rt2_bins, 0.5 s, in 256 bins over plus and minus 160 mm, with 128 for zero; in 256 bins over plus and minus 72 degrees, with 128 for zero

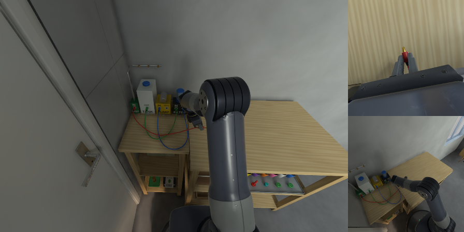R 556 21 64, 2 -43 -90, -100 -8 1, 14. Base. Camera 24 157 658, 72 3 -69, 4 -100 0

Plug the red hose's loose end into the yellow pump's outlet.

0 159 175 152 128 127 184 255 128 128 128
